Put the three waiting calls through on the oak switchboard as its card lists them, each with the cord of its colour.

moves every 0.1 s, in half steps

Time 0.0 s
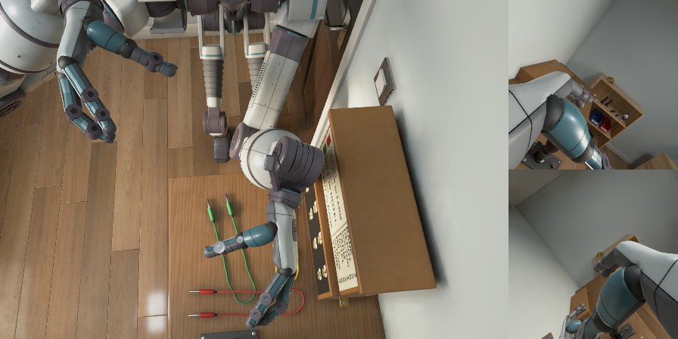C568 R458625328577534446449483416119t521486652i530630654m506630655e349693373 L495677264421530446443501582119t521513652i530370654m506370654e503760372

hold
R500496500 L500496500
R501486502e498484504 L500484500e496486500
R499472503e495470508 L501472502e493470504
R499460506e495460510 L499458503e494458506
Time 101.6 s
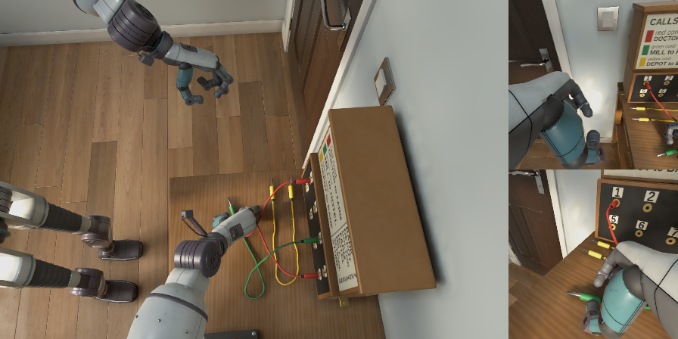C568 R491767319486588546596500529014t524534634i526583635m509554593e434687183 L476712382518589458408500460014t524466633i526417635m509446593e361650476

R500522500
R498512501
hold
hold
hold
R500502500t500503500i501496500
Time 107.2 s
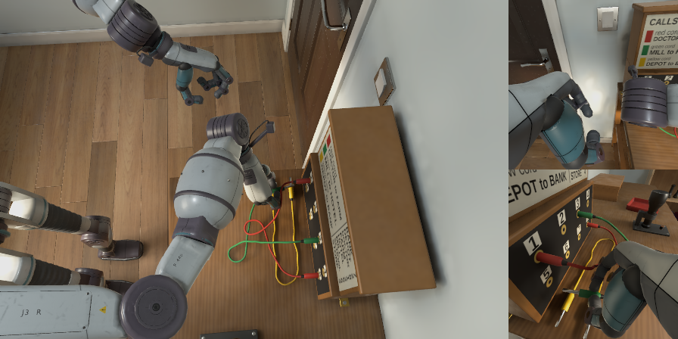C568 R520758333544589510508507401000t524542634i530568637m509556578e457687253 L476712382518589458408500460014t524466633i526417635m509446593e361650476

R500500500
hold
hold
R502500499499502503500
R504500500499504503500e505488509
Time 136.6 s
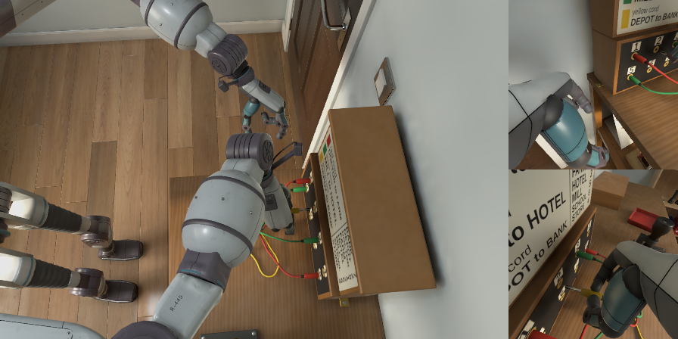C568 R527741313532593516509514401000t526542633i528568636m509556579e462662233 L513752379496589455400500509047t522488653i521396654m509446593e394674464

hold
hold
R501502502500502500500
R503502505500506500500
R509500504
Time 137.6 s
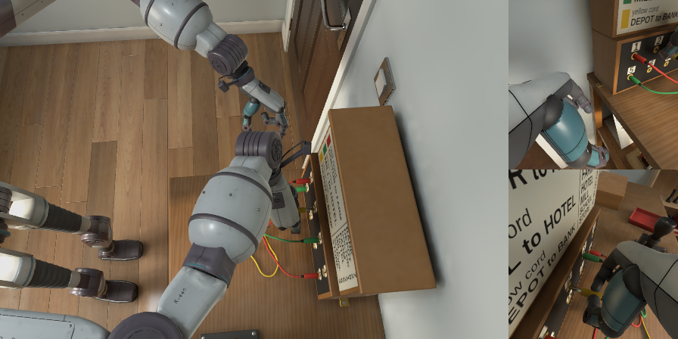C568 R532741314533593515506514401000t526542633i528568636m509556579e463663236 L513752379496589455400500509047t522488653i521396654m509446593e394674464

hold
hold
R507500500t501509496i502490494
R513500502501500497500
R513500502501502490500
R507500500501502483500t500510496
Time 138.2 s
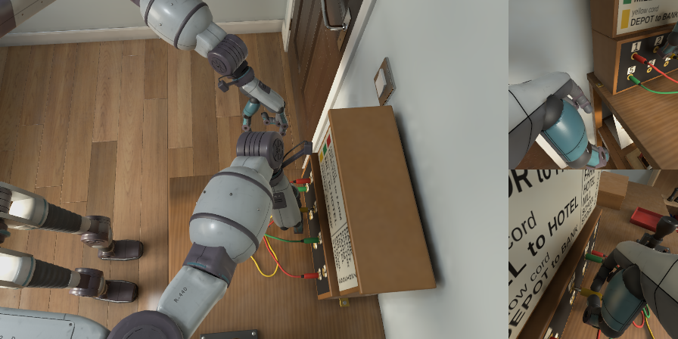C568 R534741314536592515506514401000t526542633i528568636m509556579e463663237 L513752379496589455400500509047t522488653i521396654m509446593e394674464

R507500500t501512495i502488493
R510500501500500496500t501514494i502486492
R513498502t501516493i502484490
R514500503t503518491i502482488
R515500502t504520490i502480486
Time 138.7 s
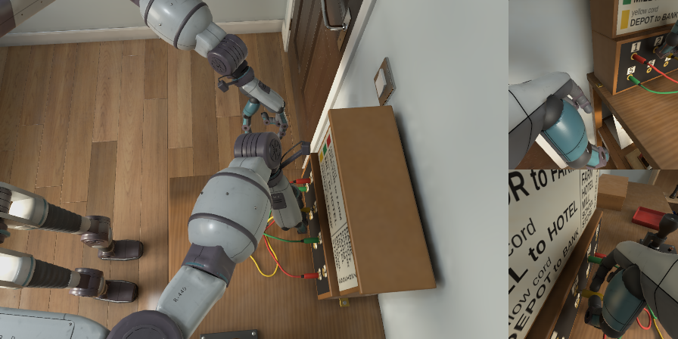C568 R536741314541590515506514401000t523542633i529569636m509556579e463663237 L513751379496589455400500509047t522488653i521396654m509446593e394674464

R515502502
R517502501t506520490
R517502501
R517502501
R517502501
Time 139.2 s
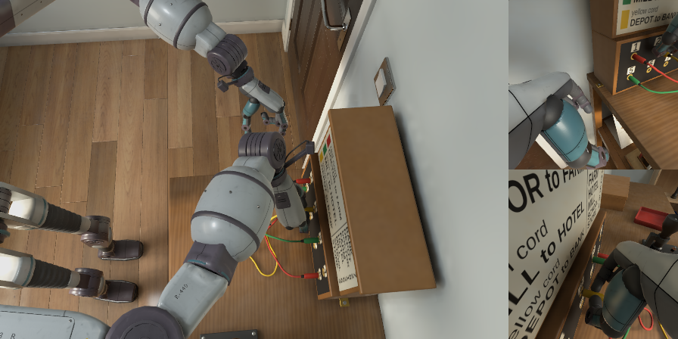C568 R538741314541590515506514401000t523542633i527569636m509556579e463663238 L513751379496589455400500509047t522488653i521396654m509446593e394674464

R517500501
R517502501
R520502502
R524502501t504520490
hold
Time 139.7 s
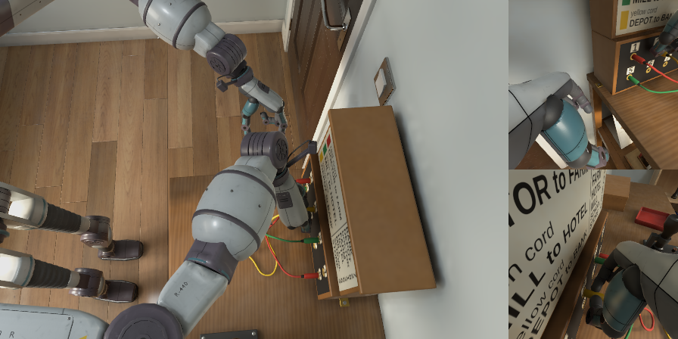C568 R539741314541590515506514401000t521543633i527569636m509556579e463663239 L512751379496589455400500509047t522488653i521396654m509446593e394674464

hold
R509502499
R502502499
R500502500
hold
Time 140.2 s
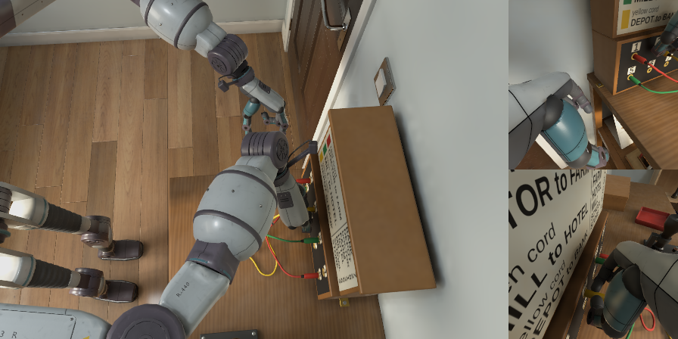C568 R540741314541590515506514401000t521543632i527569637m509556579e463663239 L513752379496589455400500509047t522488653i521396654m509446593e394674464

R502502499
hold
Rt504515493i503484490
Rt501505498i501494497
R502502499t499500500i499500500
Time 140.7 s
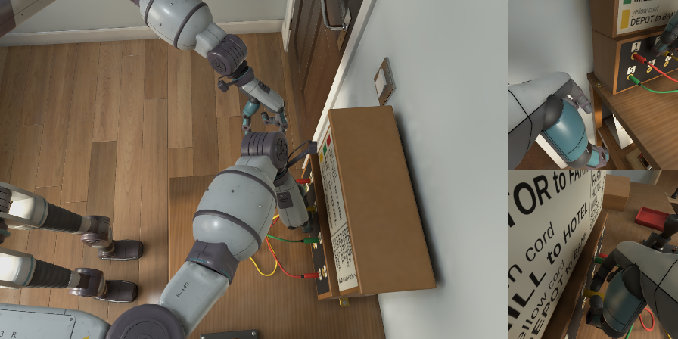C568 R539741314541590515506514401000t521543633i529569637m509556579e463663239 L513752379496589455400500509047t522488653i521396654m509446593e394674464

R503502501500500500500t499499500i499501500
Rt500499500i499501500
R500504500t501499500i500501500
Rt500497500i499503500
Rt501492501i499509499m500499504
Rt503488502i499514498m500500507
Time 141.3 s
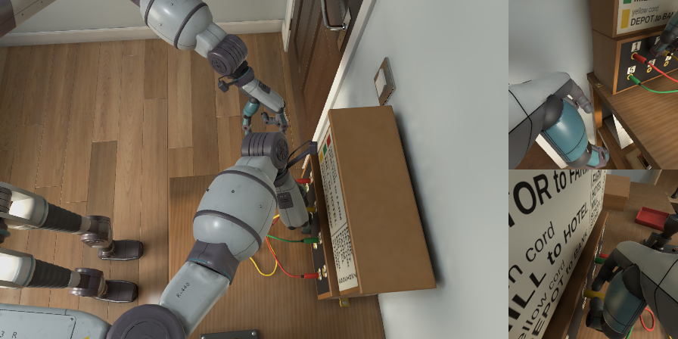C568 R540741314541590515506514401006t521538633i527573637m509555579e463663239 L513752379496589455400500509047t522488653i521396654m509446593e394674464

Rt503490501i499510499m500500507
Rt502497500m500500508
Rt501502499m500500506
Rt501504500i500499500m500499506
Rt500503500
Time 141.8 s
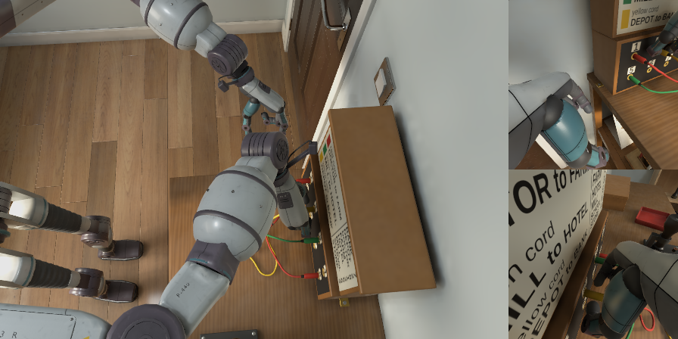C568 R539741314541590515506514401017t524532633i526583635m509555591e463663239 L513752379496589455400500509047t522488653i521396654m509446593e394674464

Rt500502500
hold
hold
R497500499
R496496500
R486480499
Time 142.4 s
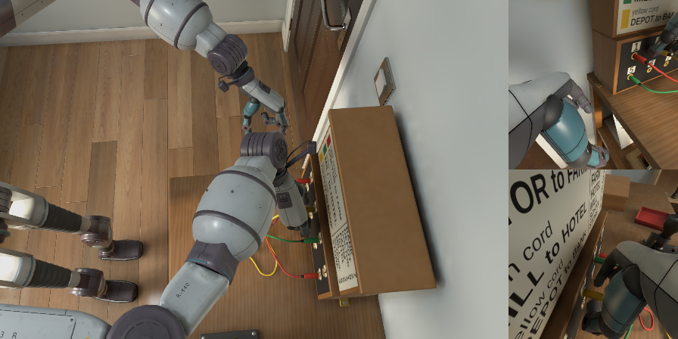C568 R539741314541590515506514401014t524534633i526582635m509554593e463663239 L513752379496589455400500509047t522488653i521396654m509446593e394674464

R475464497500498500500
R469462496500490500500
R466472495498480501500
R466478495497472499500
R466478495499466498500
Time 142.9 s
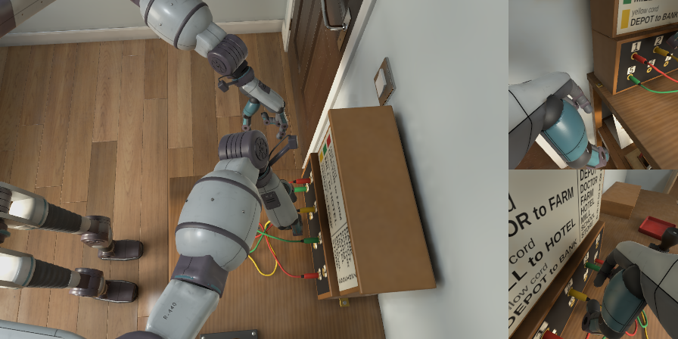C568 R530732314539590521522513403014t524534633i526582635m509554593e462657230 L513752379496589454400500509047t522488653i521396654m509446593e394674464

R464484494499464498500
R462486495497462499500
R458492497497462499500
R458500497499464498500
R460506499499464498500
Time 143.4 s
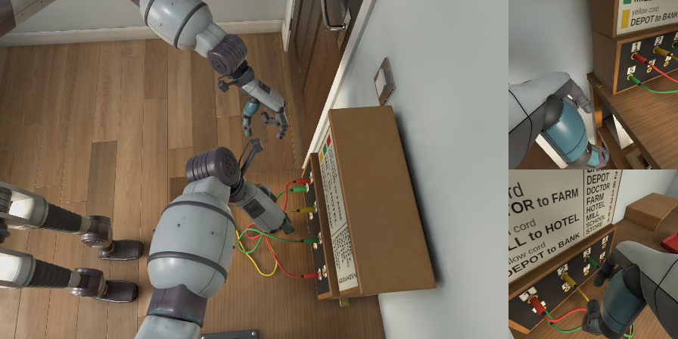C568 R519730313531590531554510416014t524534633i526582635m509554593e459651215 L513752379496589454400500509047t522488653i521396654m509446593e394674464

R462508502499464498500
R462512502499464498500
R462516502501464497500
R463516504501462497500
R463518504501462497500
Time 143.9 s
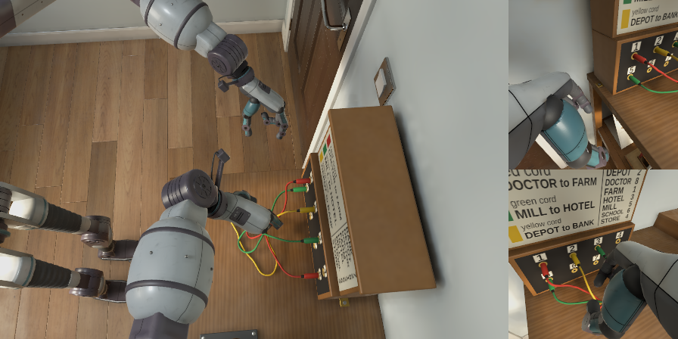C568 R508733315522589539580507440014t524534633i526582635m509554593e455650204 L513752379496589454400500509047t522488653i521396654m509446593e394674464

R464518503501464497500
R464520503502464499500
R464518503502464499500
R464518503501462497500
R464518503501462497500
